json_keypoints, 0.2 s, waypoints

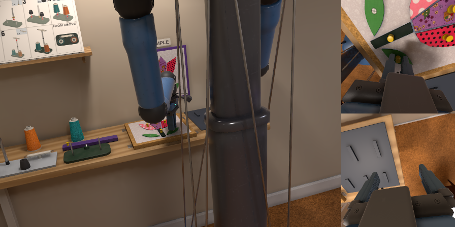R 567 -380 141, 0 0 -100, 0 -100 0, 94. L 426 62 45, 0 0 -100, 83 -56 0, 18. Base. Camera -898 372 614, 91 -21 -35, -26 -96 -10
{"right": {"points": [567.2, -380.4, 260.9, 567.1, -323.4, 140.9, 567.1, -437.4, 140.9]}, "left": {"points": [426.1, 61.6, 165.2, 441.9, 50.9, 45.2, 410.3, 72.4, 45.2]}, "base": [0.0, 0.0, 0.000]}

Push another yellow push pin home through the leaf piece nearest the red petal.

{"right": {"points": [567.4, -380.1, 261.6, 567.4, -323.2, 141.6, 567.4, -437.2, 141.7]}, "left": {"points": [426.2, 61.6, 179.1, 442.1, 50.8, 59.2, 410.6, 72.3, 59.1]}, "base": [0.1, -0.6, 0.000]}
